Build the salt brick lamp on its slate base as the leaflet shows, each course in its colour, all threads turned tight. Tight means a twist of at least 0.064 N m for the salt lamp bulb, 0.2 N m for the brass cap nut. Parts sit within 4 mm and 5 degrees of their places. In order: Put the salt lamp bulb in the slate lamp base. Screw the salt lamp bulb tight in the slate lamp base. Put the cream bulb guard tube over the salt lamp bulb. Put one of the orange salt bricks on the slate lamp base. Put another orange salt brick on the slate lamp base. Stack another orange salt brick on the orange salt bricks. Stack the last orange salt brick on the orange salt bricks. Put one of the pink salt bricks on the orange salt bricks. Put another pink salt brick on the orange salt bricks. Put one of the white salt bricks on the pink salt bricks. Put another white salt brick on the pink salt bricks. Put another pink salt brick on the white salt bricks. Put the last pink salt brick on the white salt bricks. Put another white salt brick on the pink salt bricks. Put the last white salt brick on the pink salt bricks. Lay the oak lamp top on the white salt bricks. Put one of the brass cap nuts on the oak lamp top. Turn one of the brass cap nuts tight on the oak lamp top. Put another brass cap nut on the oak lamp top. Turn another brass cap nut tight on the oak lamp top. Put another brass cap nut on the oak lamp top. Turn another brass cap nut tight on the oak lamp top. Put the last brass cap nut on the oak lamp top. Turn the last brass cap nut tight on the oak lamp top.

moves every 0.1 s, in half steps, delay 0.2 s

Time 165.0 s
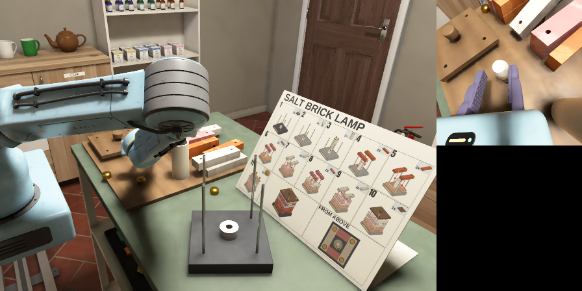C527 R454619474493546588600499508036e485542372

R501482504455500496500
R501486506451500495500
R503490508451500497500
R501492510455500496500
R501496510459502496500
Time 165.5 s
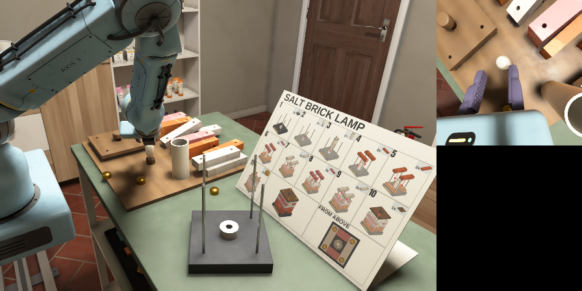C527 R454612473495575566600500508036e470507393

R499500510461502497500
R502504512461500497500
R503506510463500497500
R501510508463500495500e436496588
R501514504461500495500e443508583
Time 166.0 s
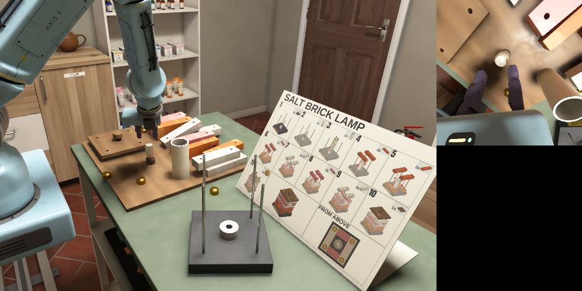C527 R454612475497594533600500508036e447490422

R502514502465500497500e454512571
R502512502473502498500
R502508500486500498500
R500506500494500499500
hold
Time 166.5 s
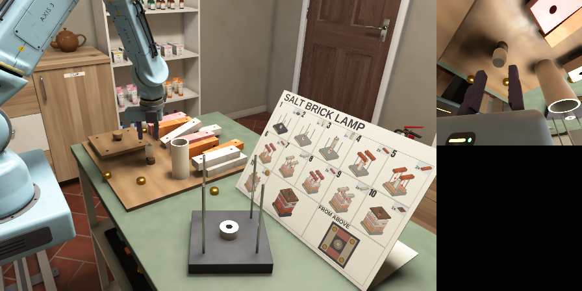C527 R455614477500600503600500508036e434491441

R500500500
R500502500
R500514500
R498528500
R498540500
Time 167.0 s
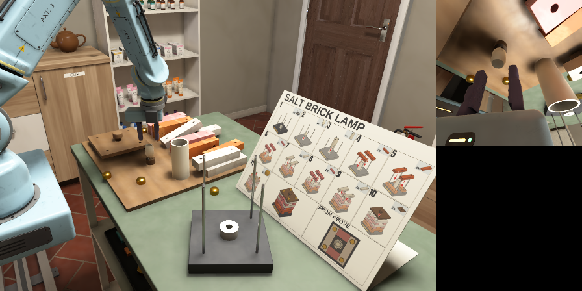C527 R455615477500600500600500508036e433492443

R498544498
R500536498
R500524500
hold
R500502500
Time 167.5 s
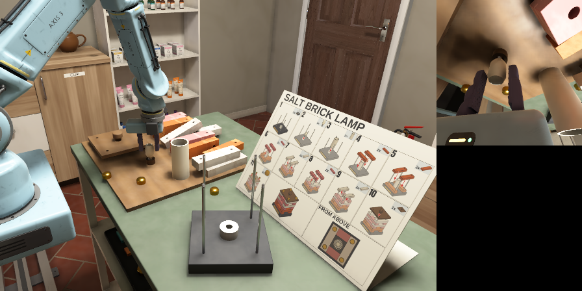C527 R454625477500600500600500508036e436499448

hold
hold
R496500501500500500486
R494500499
R494500499
R494500499
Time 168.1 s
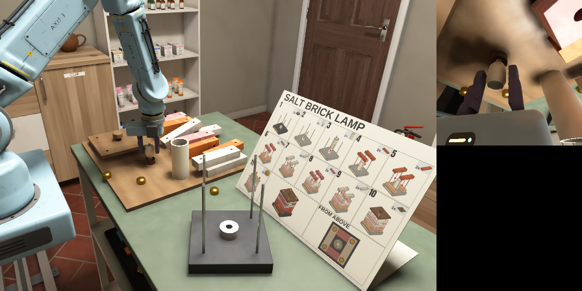C527 R454626477500600500600500508036e436499449

R496500501500500500494
hold
hold
R500494500
R500484500
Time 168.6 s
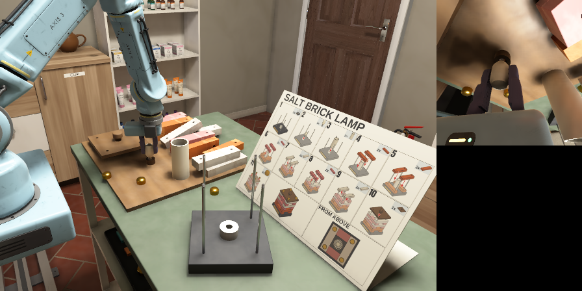C527 R453626477501600500600500508025e435499450

R500466500
R500450498
R503434493500498500500
R510422486500494500500e484450442
R520416473500492500500
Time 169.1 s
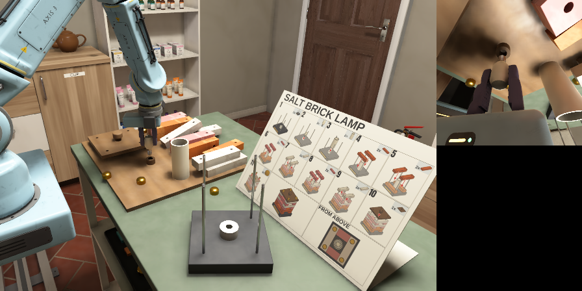C527 R453617476500600500600500508025e433494446

R529420460500490500500
R535426451500486500500
R542432443498486500500
R546440437498486500500
R549446432500484500500
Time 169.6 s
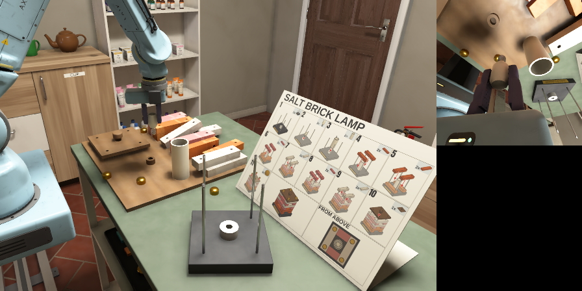C527 R460595466501600500598499518025e428481427

R552452426500484500500
R556458425498486500500
R556464425498486500500
R556470423500486500500
R557474421500486500500e510496454
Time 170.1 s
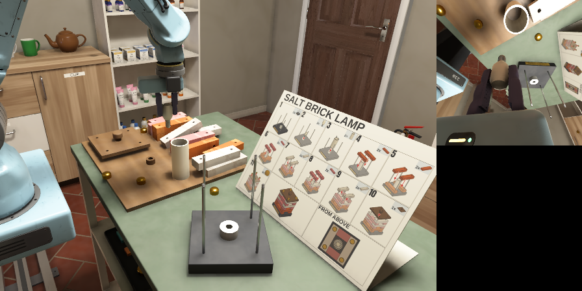C527 R476581444500600500594500534025e426474409

R559478419500486500500
R559484419500486500500
R557490421500484498500
R559496419500484498500
R559504419498486500500
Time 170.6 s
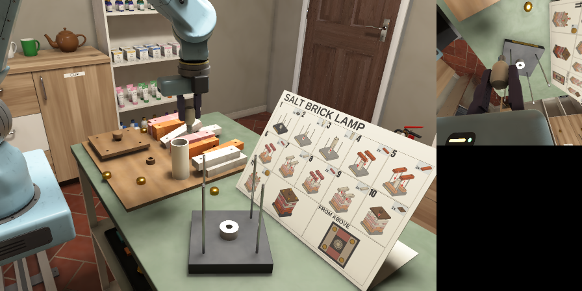C527 R491575424500600500589500545025e429474400

R559518421498486500500
R556530425500486498500
R549546434500486498500
R539562446500486500500e554536466
R529574462500486500500e554538470
